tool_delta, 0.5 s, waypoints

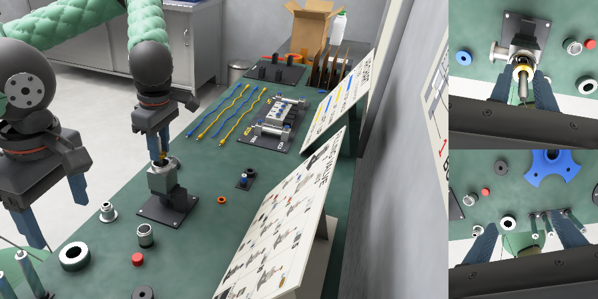R -228 346 332, 0 100 0, -31 0 -95, 79. L -138 423 619, 0 100 0, -42 0 -91, 30. Camera 1378, 2 56 83, 100 -3 0

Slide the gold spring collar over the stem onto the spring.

R500500500 L500500518500500500470
